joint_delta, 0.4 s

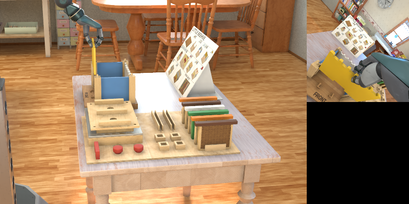R joints 95 22 123 -5 -5, 31 -518 269, -5 -5 -100, -1 -100 5, 3, tips 15 37 124, 24 55 125, 6 54 126. Torso joints 716. Base. Camera -2007 -375 804, 91 -19 -37, -19 -98 2

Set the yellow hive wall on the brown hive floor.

R493510491497498497t501519493i498491497m499489494 B500500500
